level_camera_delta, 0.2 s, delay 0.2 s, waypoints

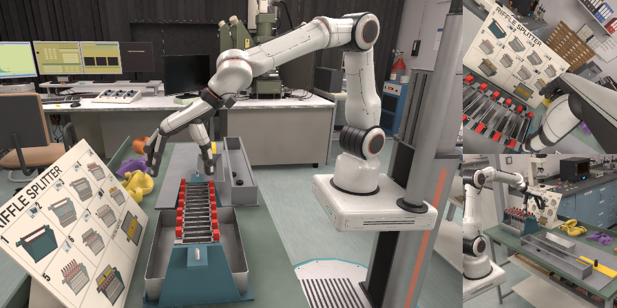R -131 316 739, -3 100 2, -100 -3 -7, 125, tips 21 -7 177, 30 139 180, 6 141 178, -18 142 173, -39 139 150. Base. Camera 509, 0 35 94, 100 -1 0

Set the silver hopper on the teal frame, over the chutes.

R508507570500500500493t500502499i500497498m500494500r500494500l500499501 B500501500
